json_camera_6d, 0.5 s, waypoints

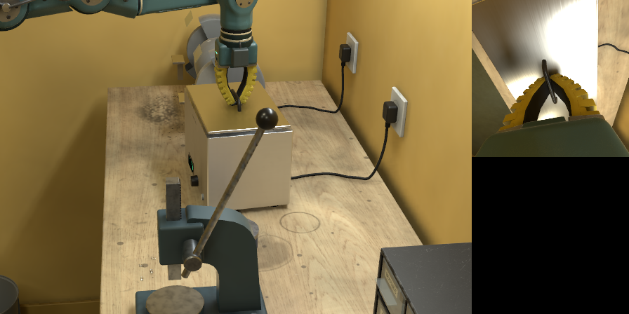R -1 -117 1657, -1 89 45, 98 -9 20, 0. Base. Camera 838, 1 -89 -45
{"arm": {"position": [-0.001, -0.117, 1.657], "rotation": [-0.221, -0.443, 0.869, 0.975, -0.088, 0.204], "gripper": 0.000}, "base": [0.000, 0.000, 0.000]}

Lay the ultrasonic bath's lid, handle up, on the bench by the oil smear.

{"arm": {"position": [-0.003, -0.136, 1.644], "rotation": [-0.221, -0.443, 0.869, 0.975, -0.090, 0.203], "gripper": 0.000}, "base": [0.000, 0.000, 0.000]}
